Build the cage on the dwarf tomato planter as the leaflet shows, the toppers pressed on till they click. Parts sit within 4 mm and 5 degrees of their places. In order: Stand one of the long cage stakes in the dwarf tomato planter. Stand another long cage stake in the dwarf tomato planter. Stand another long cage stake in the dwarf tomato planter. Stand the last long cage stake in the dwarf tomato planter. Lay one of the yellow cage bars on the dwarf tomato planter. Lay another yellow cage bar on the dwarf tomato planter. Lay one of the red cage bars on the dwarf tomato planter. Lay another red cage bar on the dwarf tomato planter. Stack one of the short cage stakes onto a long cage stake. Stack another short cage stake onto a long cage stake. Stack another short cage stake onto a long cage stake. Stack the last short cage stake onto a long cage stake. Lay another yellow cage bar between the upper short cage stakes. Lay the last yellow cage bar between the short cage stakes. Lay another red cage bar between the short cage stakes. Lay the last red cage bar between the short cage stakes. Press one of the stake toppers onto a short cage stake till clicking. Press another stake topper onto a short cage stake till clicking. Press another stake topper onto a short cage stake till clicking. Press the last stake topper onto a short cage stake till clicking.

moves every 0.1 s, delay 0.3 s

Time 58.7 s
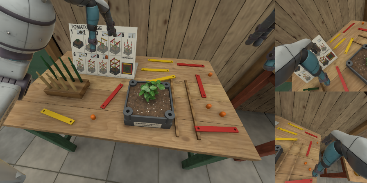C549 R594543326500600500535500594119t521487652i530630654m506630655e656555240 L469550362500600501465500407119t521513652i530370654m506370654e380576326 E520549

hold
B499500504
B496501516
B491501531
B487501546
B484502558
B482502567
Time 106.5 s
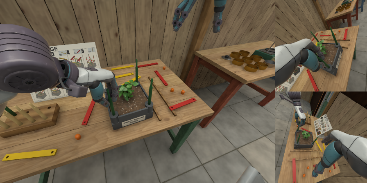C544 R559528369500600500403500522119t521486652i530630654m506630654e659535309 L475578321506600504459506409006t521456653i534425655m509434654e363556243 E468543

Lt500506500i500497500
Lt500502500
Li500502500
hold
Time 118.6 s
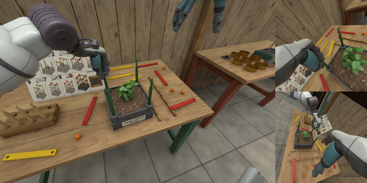C544 R559528369500600500403500522119t521486652i530630654m506630654e659535309 L461575361504600503483503401005t521455653i534428655m509430654e372552259 E468543

Lt500511500i500489500m500488500
Lt500509500i500492500
hold
Lm500499501
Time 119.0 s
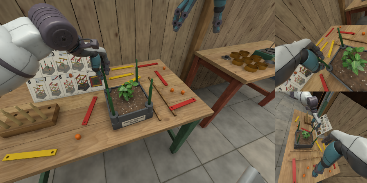C544 R559528369500600500403500522119t521486652i530630654m506630654e659535309 L461575361504600503483503401020t521462653i534422655m509422654e372552259 E468543

hold
hold
L500494500
L500484501
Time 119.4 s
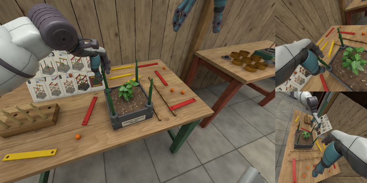C544 R559528369500600500403500522119t521486652i530630654m506630654e659535309 L461575361504600503483503401036t521470653i534414655m509414654e373552259 E468543

L500473501e501481504
L500465500
L500466500
L500475500
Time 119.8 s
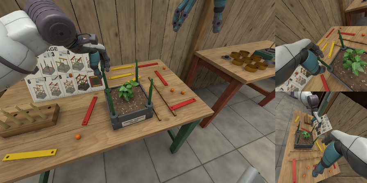C544 R559528369500600500403500522119t521486652i530630654m506630654e659535309 L462570361504600503483503402036t521470653i534414655m509414655e373551259 E468543

L500487500
hold
hold
L500500500
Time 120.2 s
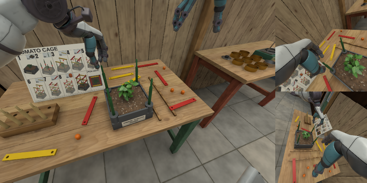C544 R559528369500600500403500522119t521486652i530630654m506630654e659535309 L462558361504600503483503402036t521470653i534414655m509414655e373543261 E468543

Lt500502501i500497501m500502499
Lt500513502i498484503m499515489
Lt500528502i494472502m498527469
Lt501532500i491469499m499525453
Lt500531496i491474495m500516457
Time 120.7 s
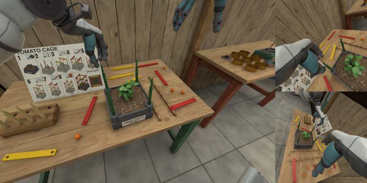C544 R559528369500600500403500522119t521486652i530630654m506630654e659535309 L462557361504600503483503401038t521472654i534412655m509415654e374542261 E468543

Lt500518496i496484496m500505473
Li497493497m501503490
Li498495498m501500494
Lm501500496
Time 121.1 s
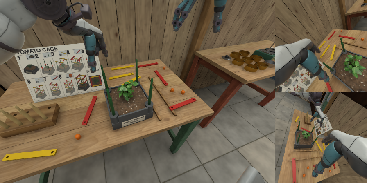C544 R559528369500600500403500522119t521486652i530630654m506630654e659535309 L462557361504600503483503401074t522505654i525377655m507444607e374542261 E468543

L498501498t500493501i499502500
L491503491500499501500t500489502i499506501
L482506482500498501500t500487501i499508500
L473510472500497500500t500489500i500506499e478506468
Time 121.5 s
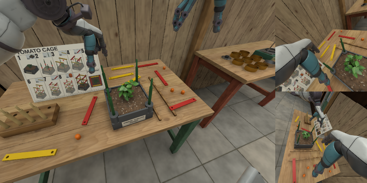C544 R559528369500600500403500522119t521486652i530630654m506630654e659535309 L462557361504600503483503401083t521513652i522374654m508446594e374542261 E468543

L467515466500496500500t500489500i500505499e475509460
L466519464500496500500t500490500i500506499e475512455
L467521464500496500500t500491498i500508499e477513453
L467523465499496500500t501490492i500510496e479513452
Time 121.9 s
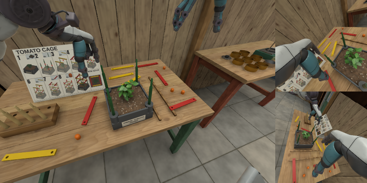C544 R559528369499600500403499522119t521486652i530630654m506630654e659535309 L453560352503600503487504401061t521498653i521386655m508446593e368543253 E468543

L467524465499497500500t502489486i501510491e482513451
L467524466499497501500t502490482i502510486e484511450
L467524466499496501500t502493487i503509484e487510450
L468526466499496500500t500494494i502508490e490510449
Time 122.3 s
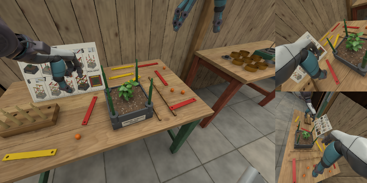C544 R559528369499600500403499522119t521486652i530630654m506630654e659535309 L438570336503600504493504400042t522484649i521397652m508446593e358549233 E468543

L469527467499497500500t500493498i499498506m500500499e491508446
L469528467500497500500t500499500i500499500
L469529468500496500500t501500500i500502497
L470530468499496501500t500501500i501502493
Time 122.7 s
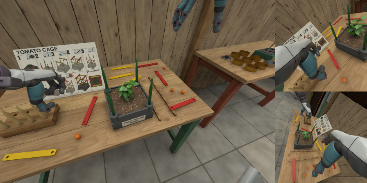C544 R559528369499600500403499522119t521486652i530630654m506630654e659535309 L424581322502600504498504400026t524474634i525409636m508446593e351554210 E468543

L470531469499497501500i501502498m500500501
L471532469500497500500i500502500
L470532469500496500500i500502500e505495447
L471531469500496500500e507492451
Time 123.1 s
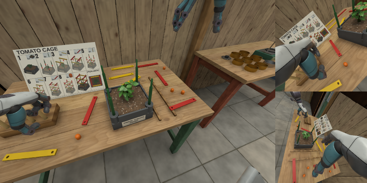C544 R559528369499600500403499522119t521486652i530630654m506630654e659535309 L411594308500600504503504400025t524473633i525409635m508446592e350557187 E468543

L473529472500497500500e508492457
L479525477500498501500
L486518485500498501500
L493509492
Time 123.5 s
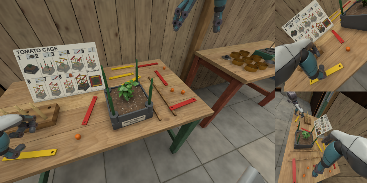C544 R559528369499600500403499522119t521486652i530630654m506630654e659535309 L398607295500600504508504400023t524473633i525411635m508446593e352556164 E468543

hold
L500500500
hold
hold
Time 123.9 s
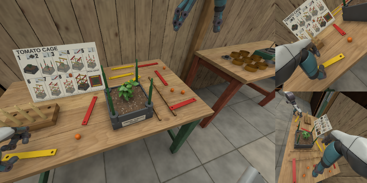C544 R559528369500600500403500522119t521486652i530630654m506630654e659535309 L393613289500600504511504401023t524473633i525411635m508446593e354554154 E468543

L500502501
L500511501
L500521501
L501525501
L501524500
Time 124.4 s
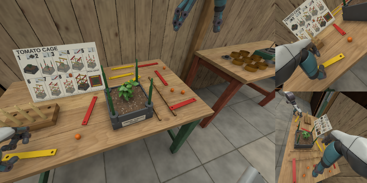C544 R559528369500600500403500522119t521486652i530630654m506630654e659535309 L393614289499600504511504401023t524473633i525411635m508446593e354554154 E468543

L500519500500500500500
L500513500
L500506500
hold
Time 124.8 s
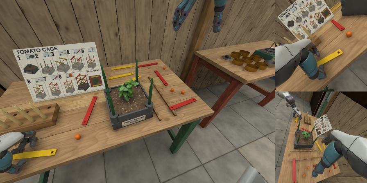C544 R559528369500600500403500522119t521486652i530630654m506630654e659535309 L393624290500600504511504401023t524473633i525411635m508446593e355557155 E468543

hold
Lt500497500i500503500
Lt500496500i500505500
hold
Lt500497500i500505500
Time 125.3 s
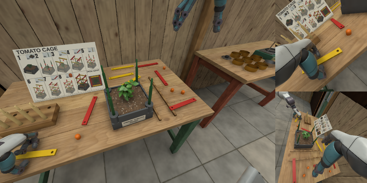C544 R559528369500600500403500522119t521486652i530630654m506630654e659535309 L393626290500600504511504401023t524472633i525411635m508446593e355558155 E468543

Li500505500
Lt500498500
Lt500497500i500505500
Lt500497500i500505500
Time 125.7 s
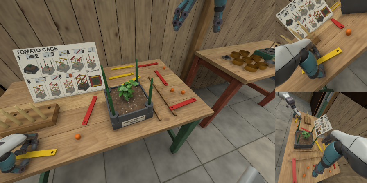C544 R559528369500600500403500522119t521486652i530630654m506630654e659535309 L393626290500600504511504401017t524469633i526417635m508446593e355558155 E468543

Lt500496500
Lt500496500i500505500
Lt500499499i500502499m500500499
Lt501496498i501505497m500500497
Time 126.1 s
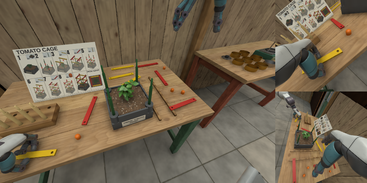C544 R559528369500600500403500522119t521486652i530630654m506630654e659535309 L393626290500600504511504401011t524466633i526422635m508446593e355558155 E468543

Lt501492497i501508496m500501496
Lt501491497i501508496m500500496
L500498500t501490497i502510496m500500496
L500495500m500500496
L499489500t501490496m500500496
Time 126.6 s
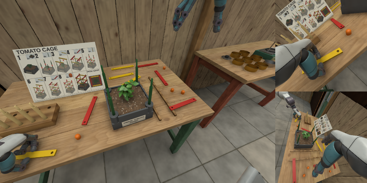C544 R559528369500600500403500522119t521486652i530630654m506630654e659535309 L393626290500600504511504401008t524464633i527425635m509446590e355559155 E468543

L499481500t501489496m500500496
L500477500
L500478501m500500496
L500485500
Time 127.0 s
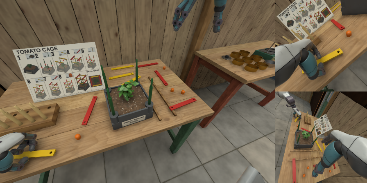C544 R559528369500600500403500522119t521486652i530630654m506630654e659535309 L393623290500600504511504401008t524464633i527425635m509446585e355558155 E468543

L500493500
Lm500499498
hold
hold
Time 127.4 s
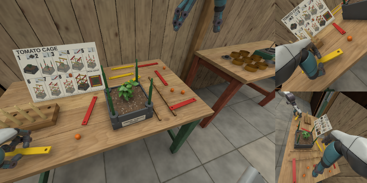C544 R559528369500600500403500522119t521486652i530630654m506630654e659535309 L393615290499600504510504401008t524463633i527425635m509446581e354556154 E468543

hold
L508492508e497500512
L517483517500499500500e494503526
L526475525500498500500e492507540
L532471529499497500500e491509550
L535468531500497500500e493508558
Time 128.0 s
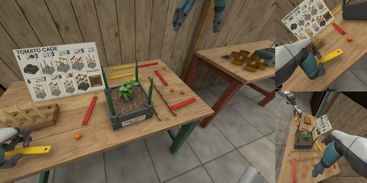C544 R559528369500600500403500522119t521486652i530630654m506630654e659535310 L394614291500600504511504401008t524463633i527425635m509445579e354556156 E468543

L537467531500497500500e495504562
L538468529500497500500
L539468528500497500500
L540469526500497500500
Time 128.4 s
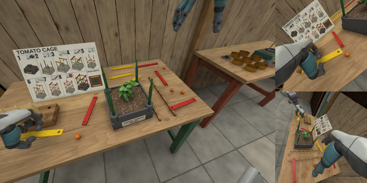C544 R559528369500600500403500522119t521486652i530630654m506630654e659535309 L407602302500600504514504401008t524463633i527425635m509445579e351559176 E468543

L541469525500496500500e508492566
L542470524500496500500e511488565
L543470522500497500500e515486564
L545470519500497500500e518484563
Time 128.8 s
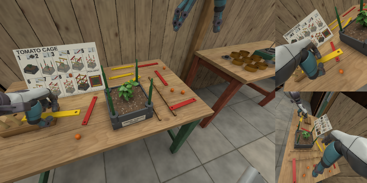C544 R559528369500600500403500522119t521486652i530630654m506630654e659535309 L424589314500600504519504402008t524463633i527425635m509445579e351559204 E468543

L546470517500497500500e522481561
L546470515500496500500e527479560
L546470513500496500500e528478556
L548473511500497500500e529464550
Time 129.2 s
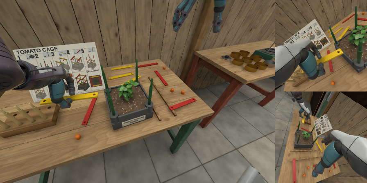C544 R559528369500600500403500522119t521486652i530630654m506630654e659535309 L440577323501600504524503403008t524463633i527425635m509445579e357553231 E468543

L550475509500497500500e530451544
L552479505500496500500e532441538
L554485501500496500500e535438533
L555489498501496499500e540440529
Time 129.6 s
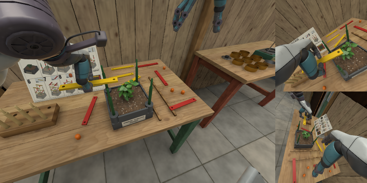C544 R559528369500600500403500522119t521486652i530630654m506630654e659535309 L462563329501600504530503405008t524463633i527425635m509445579e369542255 E468543

L552493497501496499500e540450526
L536505497e530476520
L519514499500499499500e517491511
L506513500e506496503
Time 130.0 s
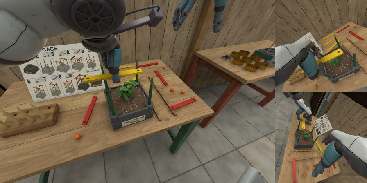C544 R559528369500600500403500522119t521486652i530630654m506630654e659535309 L486556330501600504536503407008t524463633i527425635m509445579e385516270 E468543

hold
hold
hold
hold
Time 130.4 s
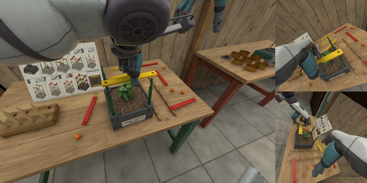C544 R559528369500600500403500522119t521486652i530630654m506630654e659535309 L497560330501600504538503408008t524463633i527425635m509445579e394508276 E468543

hold
hold
L500506500
L500511500499500499500
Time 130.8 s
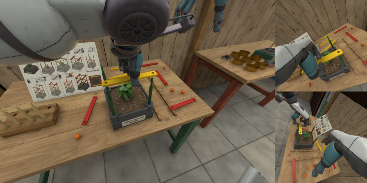C544 R559527369500600500403500522119t521486652i530630654m506630654e659535309 L496560329502600504538503408008t524463633i527425635m509445579e394508276 E468543

L500511500
L500509500
L500508500
L500507500
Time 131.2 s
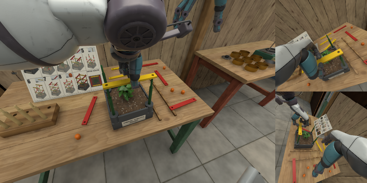C544 R559527369500600500403500522119t521486652i530630654m506630654e659535309 L496563329503600503538502408008t524463633i527425635m509445579e393510276 E468543

hold
hold
hold
hold
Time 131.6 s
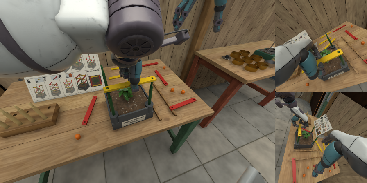C544 R560527369500600500403500522119t521486652i530630654m506630654e659535309 L496566330503600503538502408008t524463633i527425635m509445579e393512277 E468543

Lt502489496m500499500
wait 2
L500506500
L500513500
L500517500e501505502
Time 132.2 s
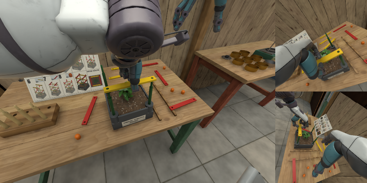C544 R559527369500600500403500522119t521486652i530630654m506630654e659535309 L496566330503600503538502408008t524463633i527425635m509444579e393512277 E468543

L500517500t502492497i501508497e501506502
L500514500t500497499i500503499
L500511499t500501500i500499500
L500504500
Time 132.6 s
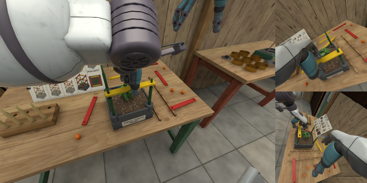C544 R559528369500600500403500522119t521486652i530630654m506630654e659535309 L496571330503600503538502408008t524463633i527425635m509444579e393515277 E468543

Lt500501500i500499500
Lt500501500i500499500
Lt500504500i500497500
Lt500508501i499491499m500501504
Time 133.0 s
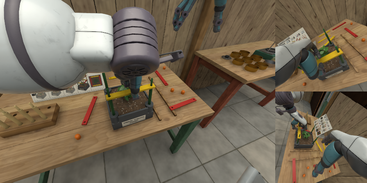C544 R559528369500600500403500522119t521486652i530630654m506630654e659535309 L496575330503600503538502408010t524464634i527423636m509444579e393517278 E468543

Lt500509501i498488499m500500507
Lt500505500i499491500m500500507
Lt500500499i499496500m500500507
Lm500501506
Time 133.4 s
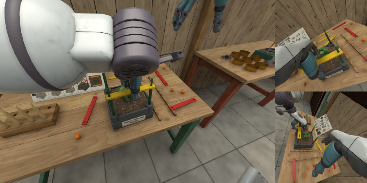C544 R559528369500600500403500522119t521486652i530630654m506630654e659535309 L496575330503600503538502408016t524469634i527420635m509444580e393517278 E468543

Ri499500500m500492500 Lm500501505
Ri496500500m500460493 Lm500500503
Ri493500499m501433467 Lm500500502
Ri493500499m502439446
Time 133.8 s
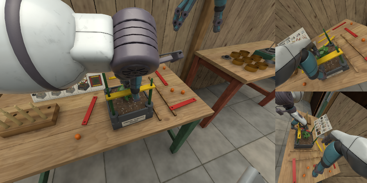C544 R559528369500600500403500522119t521486652i530630654m506630654e659535309 L496575330503600503538502408024t524473633i525411635m509445590e393517278 E468543

Ri497500500m499468454
Ri497501499m500492474
Ri499500500m501498490
Rm501498493
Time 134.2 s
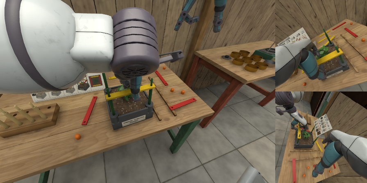C544 R559528369500600500403500522090t521486652i525628653m507564623e659535309 L496575330503600503538502408023t524472633i525411635m509446593e393517278 E468543

hold
hold
R491507506499502500500t500503501i499490502 L500488500
R482514513499506500500t500507502i499489502 L498474501
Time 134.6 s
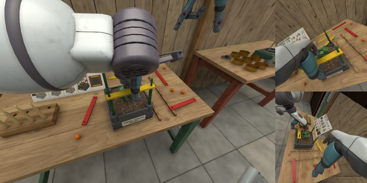C544 R559528369500600500403500522086t521486652i522630653m508555594e659535309 L496575330503600503538502408023t524472633i525411635m509446593e393517278 E468543

R472521519499509501500t500510501i500489501 L489463503500503500500e490480485
R466524523500511502500t500511501i500492500 L478459504500506501500e479480475
R462526524500511502500t500510500i500491500 L469459504500510501500e471486467
R461527525500512502500t500510500i500490500 L463463502499512500500
